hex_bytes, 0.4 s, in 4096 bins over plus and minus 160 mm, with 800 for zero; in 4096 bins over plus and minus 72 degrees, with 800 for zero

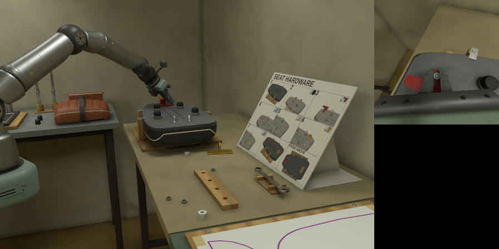R -89 297 1624, 50 75 42, 64 0 -76, 12. Base. Camera 418, -1 25 97, 100 4 0

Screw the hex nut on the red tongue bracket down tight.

8047FD7FF7A180786CC19800800800
